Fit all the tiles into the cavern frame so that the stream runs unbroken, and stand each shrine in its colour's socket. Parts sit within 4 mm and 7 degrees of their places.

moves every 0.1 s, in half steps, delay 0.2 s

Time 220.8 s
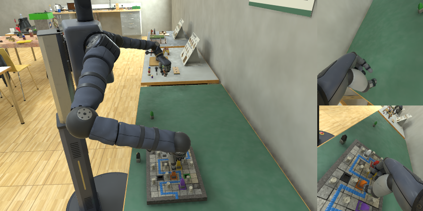C527 R511661434501600502497498600009t515529624i515564625m507543573r490540566l478539559e443585396 L507647668500600500430500571008t515470624i515436626m506457574r490460566l479461560e427579650

R484500589500490500500
R481500606500488500500
R478500614500488500500
R477498619500488500500
R477498619500488500500
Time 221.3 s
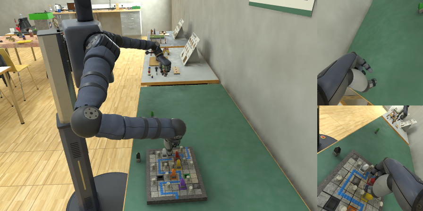C527 R506661458500600501488499599009t515530624i515564625m506543574r490540566l479539559e449586396 L507647668500600500430500571008t515470624i515436626m506457574r490460566l479461560e427579650

R478498617500488500500
R478498617503488500500
R478500620503488500500
R478500620500488500500e531590571
R478498620500488500500e528590582
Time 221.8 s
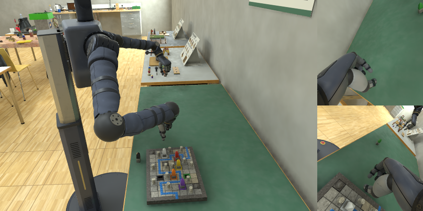C527 R500661491500600501476499597009t515530624i515564625m506543574r490540566l479539559e463598405 L507647668500600500430500571008t515470624i515436626m506457574r490460566l479461560e427579650

R477498619501488499500e529582589
R478500617501488499500e531574596
R478500617500488500500e530566605
R478498617500488500500e528556610
R477498619500488500500
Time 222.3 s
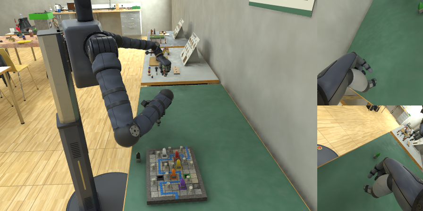C527 R493661523500600500465500594009t515530624i515564625m506543574r490540566l479539559e471620431 L507647668500600500430500571008t515470624i515436626m506457574r490460566l479461560e427579650

R478500617500488500500
R479498616501488501500
R481500603503490500500
R484506583501492499500
R488512556500494500500
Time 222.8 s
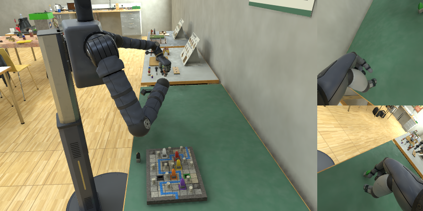C527 R487660552500600500455500589009t515530624i515564625m506543574r490540566l479539559e477628456 L507647668500600500430500571008t515470624i515436626m506457574r490460566l479461560e427579650

R493516530
R497512511
R499506501501500499500
hold
hold
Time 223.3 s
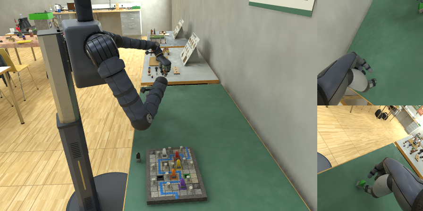C527 R485664563500600500452500588009t515530624i515564625m506543574r490540566l479539559e478629469 L507647668500600500430500571008t515470624i515436626m506457574r490460566l479461560e427579650

R501504499
R501526499
R501548499e484506498
R501536499e486506500
hold
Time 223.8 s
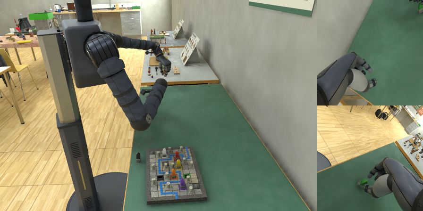C527 R485668563500600500452500588009t515530624i515564625m506543574r490540566l479539559e478629469 L507647668500600500430500571008t515470624i515436626m506457574r490460566l479461560e427579650

hold
hold
R499502499t500505500i500496500
hold
R500502500t500505500i500496500
Rt500505500i500496500
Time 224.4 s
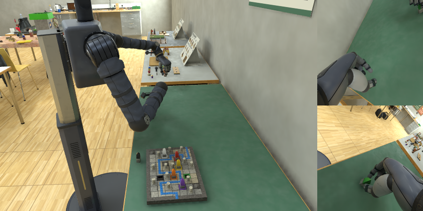C527 R485671563500600500452500588004t515533624i515561625m506543574r490540566l479539559e476630469 L507647668500600500430500571008t515470624i515436626m506457574r490460566l479461560e427579650

Rt500503499i500497499
Rt501509497i502491497m500501498r500500498l500501499
Rt502515494i503485494m501500497r500500497l500500497
Rt502517494i503484494l501500497
R499498499i502484494m500500497r500500497l501500497
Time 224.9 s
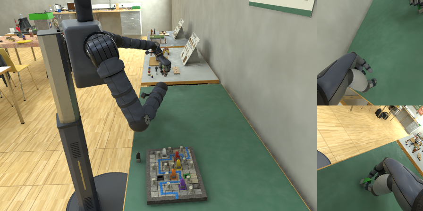C527 R485671563500600500452500588002t515535624i516559625m506544572r490540564l479539558e476630469 L507647668500600500430500571008t515470624i515436626m506457574r490460566l479461560e427579650

R500488494500502500500m500500497r500500497l501501498
R504472484500506500500m500500497l500500498
R513448459501518501500m500500497r500500497l500500498
R520430432501530501500
R527426405500542500500m500500497r500501497l500501498
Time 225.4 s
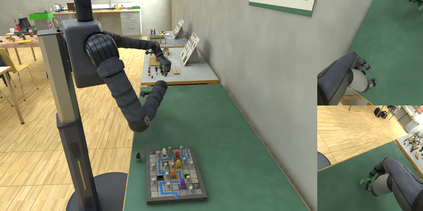C527 R487665559500600500458500591001t515535624i516559625m507544568r490540560l479539554e476630464 L507647668500600500430500571008t515470624i515436626m506457574r490460566l479461560e427579650

R533432388500550500500e468486399
R535456381500552500500m500500497e451480394
R535480381499554501500r499501498l500501499e441470392
R536494380499554501500e433462395
R536500380499554499500m500501499l500501499e426456402
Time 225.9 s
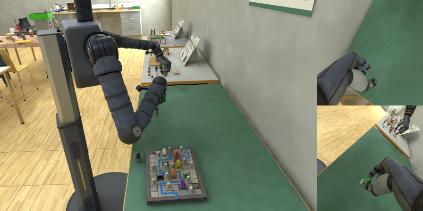C527 R495650533500600501497499600001t515535624i516559625m507544564r490541558l479540552e469627442 L507647668500600500430500571008t515470624i515436626m506457574r490460566l479461560e427579650

R535502379499554499500e423452413
R535502379499554499500m500501499r500502499e420450427
R536502380499554499500e417452444
R538500379499554499500e415458463
R538502379500554500500e418468480
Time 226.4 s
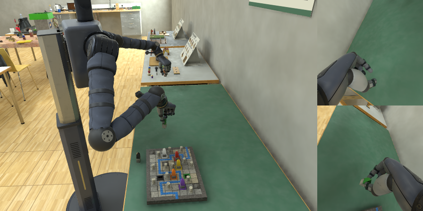C527 R506650497501600501551499586002t515535624i516559625m507545563r490543556l478542551e444612414 L507647668500600500430500571008t515470624i515436626m506457574r490460566l479461560e427579650

R538502379500556500500
R536502377497556500500
R536504377497556500500
R536504377497556500500
R535504379499554499500
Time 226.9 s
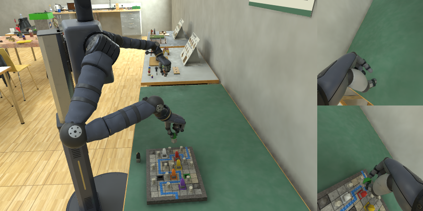C527 R515650467501600501584499554002t515535624i516559625m507545563r490543556l478542551e428606411 L507647668500600500430500571008t515470624i515436626m506457574r490460566l479461560e427579650

R533508386499550499500
R530518397497546500500
R522544422497536500500
R513564451499524501500
R506558475500512500500
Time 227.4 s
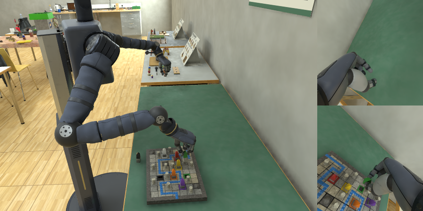C527 R525654436502600500600498508002t515535624i516559625m507545563r490543556l478542551e422610417 L507647668500600500430500571008t515470624i515436626m506457574r490460566l479461560e427579650

R501540490499504499500
R500524497
R500514500
hold
hold
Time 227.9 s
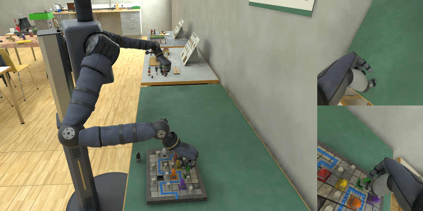C527 R526664433502600499600498503002t515535624i516559625m507545563r490543556l478542551e422613421 L507647668500600500430500571008t515470624i515436626m506457574r490460566l479461560e427579650

hold
R499500501
R497502500501498501500
R497506500
R499508499
R500510500
R500510500
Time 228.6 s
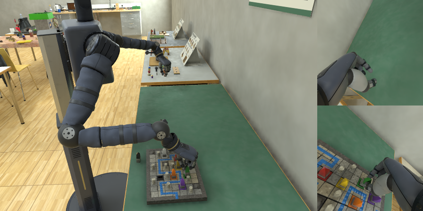C527 R525666433501600500600499504002t515535624i516559625m507545563r490543556l478542551e422613420 L507647668500600500430500571008t515470624i515436626m506457574r490460566l479461560e427579650

R499510501
R500510500
R500508500
hold
hold
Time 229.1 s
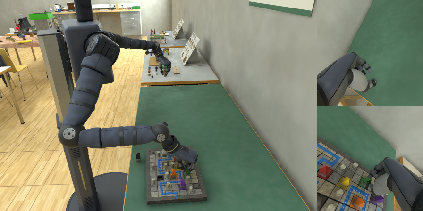C527 R525668433501600500600499504002t515535624i516559625m507545563r490543556l478542551e422613421 L507647668500600500430500571008t515470624i515436626m506457574r490460566l479461560e427579650

Rt502512496i502488496
Rt501504499i501496499
Rt500499500i500501500
Rt500498500i500502500
Rt500497500i499503500
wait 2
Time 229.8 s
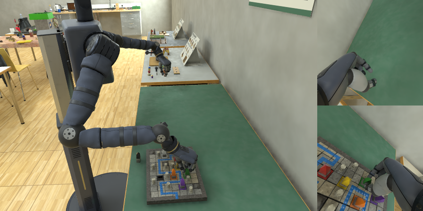C527 R525668433501600500600499504004t515534624i516561625m507545563r490543556l478542551e422613421 L507647668500600500430500571008t515470624i515436626m506457574r490460566l479461560e427579650

Rt500498500m500500502r500499502l501498502
R500498500m500499507r500498506l501498505
R500486500m500499505r500498504l500499504
R500474500m500499508r500498506l500499503
R496466501500494500500r500499505l500500502
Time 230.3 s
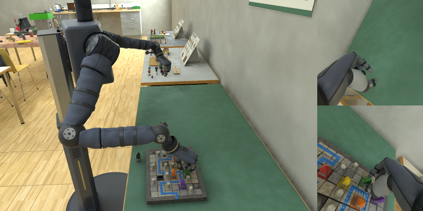C527 R525667433501600500600499504008t515530624i515564625m507544568r490541560l479540555e422613421 L507647668500600500430500571008t515470624i515436626m506457574r490460566l479461560e427579650

R490464504500486500500m499500505r500499505
R482478510500470500500r500500502l500500502
R472492517500454500500r500500501
R462500521500440500500m500500501l500500502e500430443
R457502525501432501500l501500502e503448460
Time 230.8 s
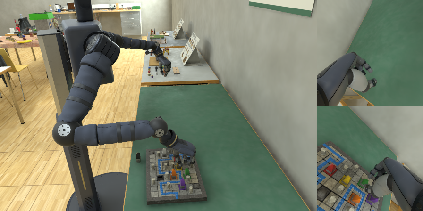C527 R522661435501600499598499521008t515530624i515564625m506543573r490540565l478539557e421607415 L507647668500600500430500571008t515470624i515436626m506457574r490460566l479461560e427579650

R456500524501428501500e502474482
R456500527500426500500e503494494
R455500528500426500500e510498496
R456500527501426501500e521488485
R455500525501426501500e531480478
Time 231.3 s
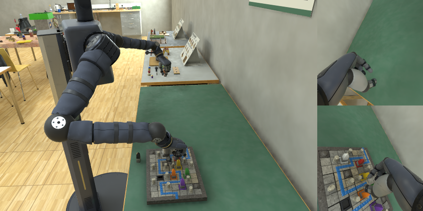C527 R509661442501600500559500580008t515530624i515564625m506543574r490540566l479539559e421596406 L507647668500600500430500571008t515470624i515436626m506457574r490460566l479461560e427579650

R455502525500426503500
R456500527500426503500
R455500528501426501500
R455500528501426501500
R455500525500428500500
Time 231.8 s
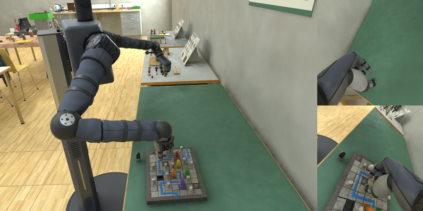C527 R498661449501600500500500600008t515530624i515564625m506543574r490540566l479539559e429591401 L507647668500600500430500571008t515470624i515436626m506457574r490460566l479461560e427579650

R455500525500428500500
R456500527499428501500
R456500527499428501500
R456500527500428503500
R456500527501428501500
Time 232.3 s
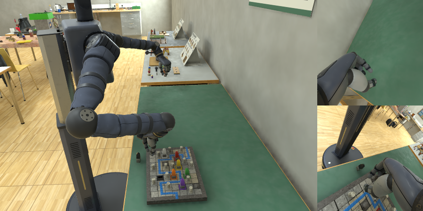C527 R484661457501600500431500572008t515530624i515564625m506543574r490540566l479539559e447585396 L507647668500600500430500571008t515470624i515436626m506457574r490460566l479461560e427579650

R457498525500430500500
R462502521500440500500
R470506515500452500500
R480512511500470500500
R490516507501484501500
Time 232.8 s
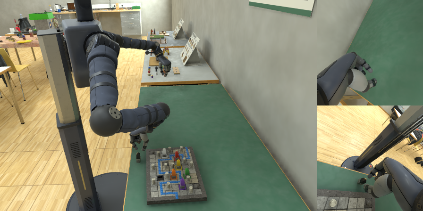C527 R474661462501600500403501524008t515530624i515564625m506543574r490540566l479539559e460586398 L507647668500600500430500571008t515470624i515436626m506457574r490460566l479461560e427579650

R497512503
hold
hold
hold
R500528500
R500552500
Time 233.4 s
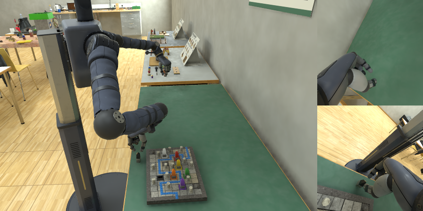C527 R472664464500600501401500513008t515530624i515564625m506543574r490540566l479539559e462590400 L507647668500600500430500571008t515470624i515436626m506457574r490460566l479461560e427579650

R500538500
hold
hold
hold
hold
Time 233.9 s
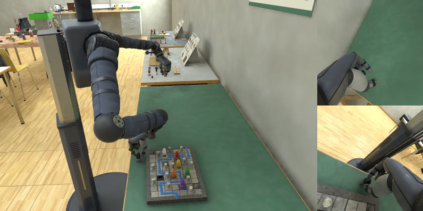C527 R472671464500600501401500513008t515530624i515564625m506543574r490540566l479539559e460595402 L507647668500600500430500571008t515470624i515436626m506457574r490460566l479461560e427579650

R500502500t500504500i500496500
hold
R500502500t500504500i500495500
Rt500504500i500495500
Rt501503499i501496499
Rt501510497i502490496m500500497r500500498l500500498
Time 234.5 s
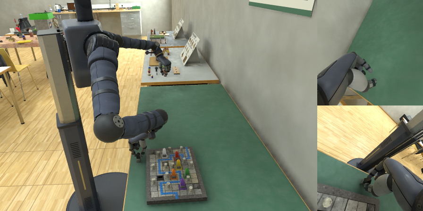C527 R472671464500600501401500513003t515533625i515560626m506543574r490540566l479539559e460595402 L507647668500600500430500571008t515470624i515436626m506457574r490460566l479461560e427579650

Rt502516494i503484493r500500497
Rt502517494m500500497l501500497
R500498500t502517494m500500497r500500497
R501488499500502500500i503484494m500500497r500500497l501501498
R504474493499508501500m500500497l500500498
